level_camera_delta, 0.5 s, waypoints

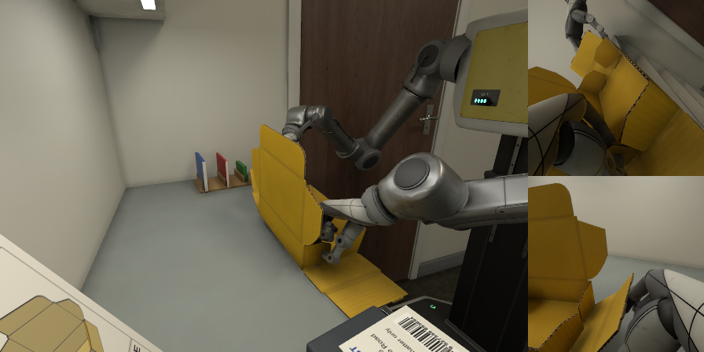R 49 255 727, 13 83 -54, -93 -10 -36, 32, tips 13 18 134, 16 86 136, 7 47 81, -11 43 71. L 102 316 440, -43 90 -8, 44 14 -89, 0, tips 19 -45 122, 20 -58 123, 7 -49 68, -11 -47 60. Base. Camera 343, -1 32 95, 100 2 0

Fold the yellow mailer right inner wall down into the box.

R511492479514492536508t499495500i500506500m500500499r500500500 L500501500500501499500t502482490i503517489m500500500r500501500 B500500500
